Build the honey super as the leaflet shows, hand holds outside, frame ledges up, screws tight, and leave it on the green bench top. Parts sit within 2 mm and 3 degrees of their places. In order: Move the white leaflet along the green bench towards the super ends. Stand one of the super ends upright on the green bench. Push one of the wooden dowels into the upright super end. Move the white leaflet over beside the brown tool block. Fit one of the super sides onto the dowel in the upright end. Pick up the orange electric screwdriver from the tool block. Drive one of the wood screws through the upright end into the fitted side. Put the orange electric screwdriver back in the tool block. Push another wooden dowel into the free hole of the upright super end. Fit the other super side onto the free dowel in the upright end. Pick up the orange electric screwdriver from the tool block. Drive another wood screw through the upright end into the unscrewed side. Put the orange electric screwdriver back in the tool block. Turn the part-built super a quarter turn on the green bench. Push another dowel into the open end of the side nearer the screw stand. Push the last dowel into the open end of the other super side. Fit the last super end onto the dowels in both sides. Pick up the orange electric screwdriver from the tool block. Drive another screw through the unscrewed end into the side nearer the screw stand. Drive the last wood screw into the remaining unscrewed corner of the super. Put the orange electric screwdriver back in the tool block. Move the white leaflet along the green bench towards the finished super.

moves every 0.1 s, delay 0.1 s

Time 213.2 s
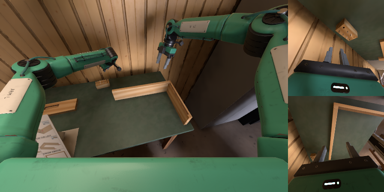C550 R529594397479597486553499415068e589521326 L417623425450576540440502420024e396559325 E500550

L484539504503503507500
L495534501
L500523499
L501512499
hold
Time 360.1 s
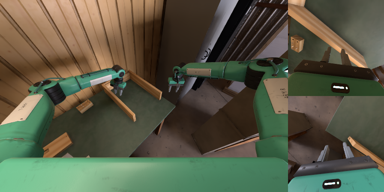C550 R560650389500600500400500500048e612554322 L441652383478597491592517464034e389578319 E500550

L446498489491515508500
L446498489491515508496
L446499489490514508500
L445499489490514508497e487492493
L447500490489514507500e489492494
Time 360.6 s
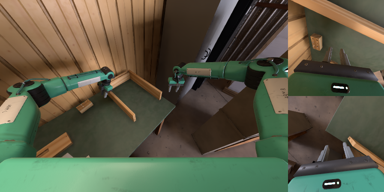C550 R560650389500600500400500500048e612554322 L415652379463592484577521440027e381575315 E500550

L446500490489514507500e489494493
L448501489489513507500e490498493
L447502489488513507500e492498494
L447506489487513507500e495501496
L448508490487512506500e497503497
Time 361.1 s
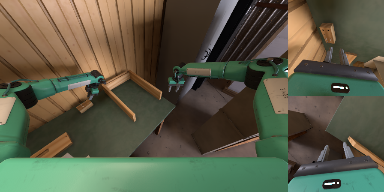C550 R560650389500600500400500500048e612554322 L386653374447582478557514419024e374572310 E500550

L451514490487511506500e500507498
L457520491488510505500
L474528494492507503500
L490531497
L500524499500501501500
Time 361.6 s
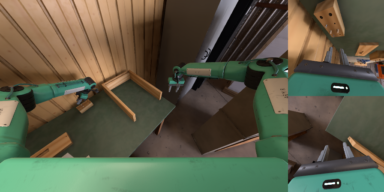C550 R560650389500600500400500500048e612554322 L363665370436571472539499408024e374578308 E500550

L501513499
hold
hold
hold
hold
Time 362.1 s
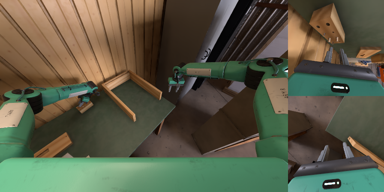C550 R560650389500600500400500500048e612554322 L363670370435571472539500408024e376580309 E500550

hold
L502506501500501500494
L504512503
L504514502
L502511501
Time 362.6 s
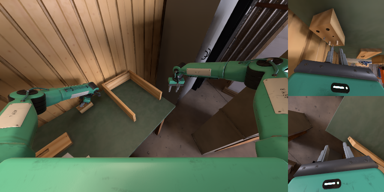C550 R560650389500600500400500500048e612554322 L364674371435571473538500408018e378582310 E500550

L500511499
L501509499
L501505499
hold
hold
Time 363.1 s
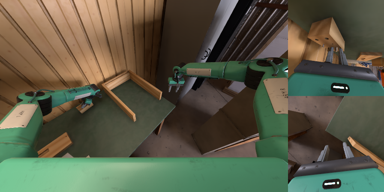C550 R560650389500600500400500500048e612554322 L364679371435571473538500408018e381586311 E500550

L500498498500500500482
hold
hold
hold
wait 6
L501488499
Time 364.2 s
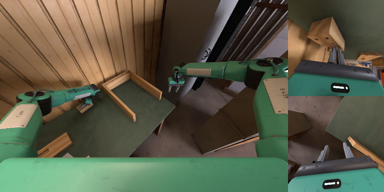C550 R560650389500600500400500500048e612554322 L364678371435571473538500408006e381586311 E500550

L502477499e494486500
L508471496e491481499
L517471492e492483499
L531477486e495488499
L544483480e499492501
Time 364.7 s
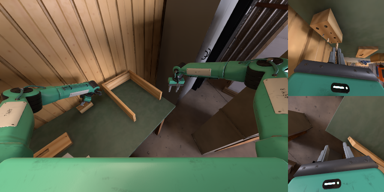C550 R560650389500600500400500500048e612554322 L369667369435571473538500408006e376579309 E500550

L551489477500500500500
L553492477502499501500
L552495478506496502500
L548496480510494502500
L541498483514492502500e508505505
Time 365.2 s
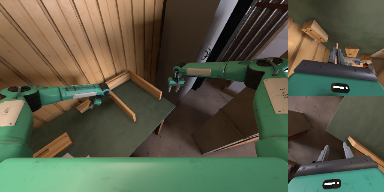C550 R560650389500600500400500500048e612554322 L397662357434572477542509410006e376578310 E500550

L534499485516491502500
L529499488517490502500
L527500489517490502500
L528500490517490502500
L528500489516491501500
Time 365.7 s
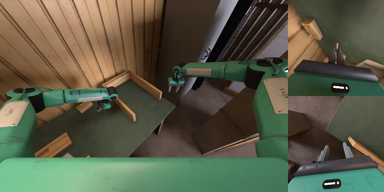C550 R560650389500600500400500500048e612554322 L413662351435575488556536425006e378581311 E500550

L527500489516491501500e510504506
L527500489517490501500e512497510
L527500490517490500500e513499510
L527501490517490499500e514499510
L527501489516490499500e516499511
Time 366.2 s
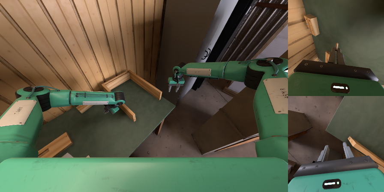C550 R560650389500600500400500500048e612554322 L426663346435576498566554448006e382581314 E500550

L526501489516490499500e517496512
L527501489517491498500e519497512
L527501490517491498500e518503509
L527502489516490497500e519507508
L527502489516490496500e521502510
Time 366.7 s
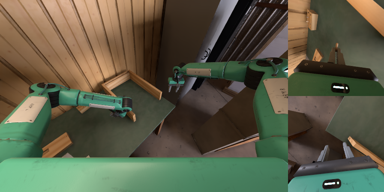C550 R560650389500600500400500500048e612554322 L441664340437577511575564482006e393582320 E500550

L527501490516490496500e520503509
R496498497500499500500 L527501490516490496500e524502510
R479498489500494500500 L527503489516490496500e525502510
R460497481500489500500 L527502490516490495500e525504508
R450496477500487500500 L526503489516490494500e526503508
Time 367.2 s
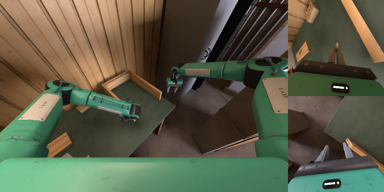C550 R551650385500600499400500492048e609553324 L456665335440576522580559515006e405583325 E500550

R447494477501487500500 L526503489516491494500e527504507
R449493477501487500500 L526503490516491494500e525510504
R449492476500486500500 L528504490515490494500e526511503
R450493477500486500500 L527504490515490493500e528507504
R449493477500487500500 L527504490515491493500e531501505
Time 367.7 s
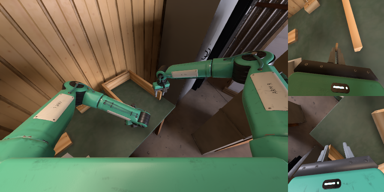C550 R525647373500600500405500468048e596551329 L470667331443575533580541544006e419587328 E500550

R449494476500487500500 L527505490515491492500e529506502
R450494476500487500503 L527505491515491492500e525513498
R450496476500486500500 L526507490515491491500e522519495
R449497477500486500500 L525508491515491491500e521519494
R449500477500486500500 L524512493514492491500
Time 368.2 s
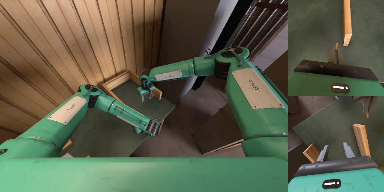C550 R501645362500600500415500448051e582550333 L483671326447573543575517563006e430592328 E500550

R450504477500487500500 L520517497513493492500
R452512478500487501500 L506524503508495495500
R457519480500488501500 L493527509503498497500
R473528487500492500500 L490521509501500499500e494504498
R489532494 L494512505
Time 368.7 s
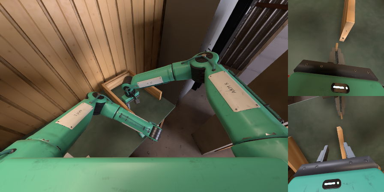C550 R476653351500600500430500429051e559558335 L487683328449571549570500572006e436602323 E500550

R500523498
R502508499
hold
hold
hold
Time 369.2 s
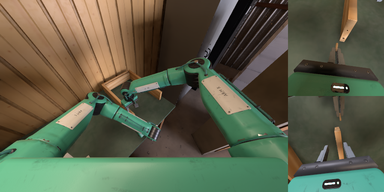C550 R475659351500600500430500429051e557562335 L487684329450571550570500571006e435602323 E500550

hold
R501499499
hold
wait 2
R500499500
R501500500
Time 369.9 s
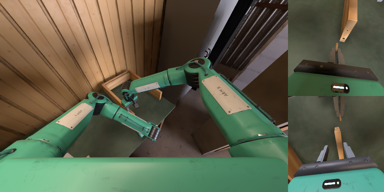C550 R475659351500600500430500429051e557562335 L487684329450571550570500571006e436602323 E500550

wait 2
R500499499
hold
R496499498
R489501496500501500500
R488501495
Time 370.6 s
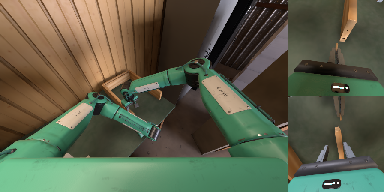C550 R474659351500600500430500429051e555562335 L487684329450571550570500571006e435602323 E500550

hold
hold
R501500499
hold
hold
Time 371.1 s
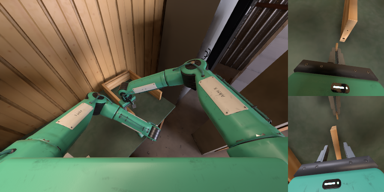C550 R472659350500600500429500429051e554563335 L487684329450571550570500571006e436602323 E500550

hold
R500511499
R500523499
R500529499
R500528500
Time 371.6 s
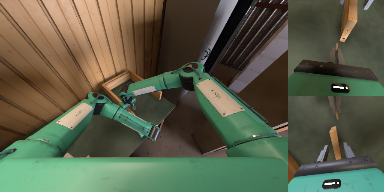C550 R472667350500600500429500429051e552568334 L487684329450571550570500571006e436602323 E500550

R500528499
R500526498e492516496
R500515499
R501505499
hold
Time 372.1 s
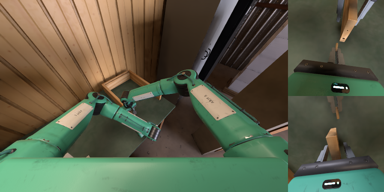C550 R471678350500600500429500429051e549574332 L487684329450571550570500571006e436602323 E500550

R501499499500500500460 L500500499
R500499500500500500460
R500499499500500500460
R500499498500500500471
hold
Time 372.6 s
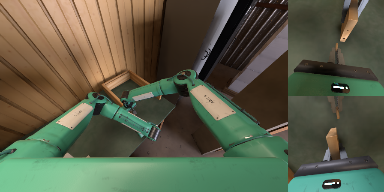C550 R472678350501600500429501429022e549574332 L487684329450571550570500571006e436602323 E500550

R500499499500500501500
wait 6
L502501507
L503503515
L503503517500501500500
L501503514
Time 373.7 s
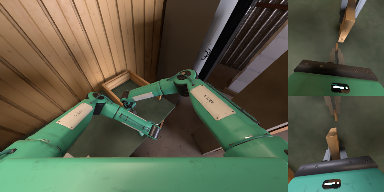C550 R472678351501600500429501429022e549574332 L487685332449571550570500571006e436602323 E500550

L500501508
hold
hold
hold
hold
L499499501
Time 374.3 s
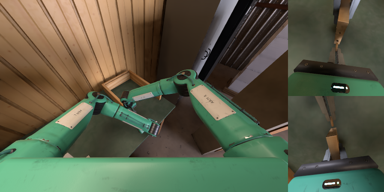C550 R472678350501600500429501429022e549574332 L488686336450571550571500571006e436601324 E500550

L497499502
R500499498 L496499503e498495502
R501499498 L496499504
R502499497 L495499505
R502499496 L494500504
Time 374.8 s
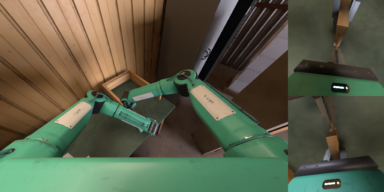C550 R472678350501600501429501429022e549574332 L486686338450571550571500571006e435600324 E500550

L496499503
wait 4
R501499497 L498499500
R500499498 L499499499
R500499499 L500499499
L500499499500500500512
hold
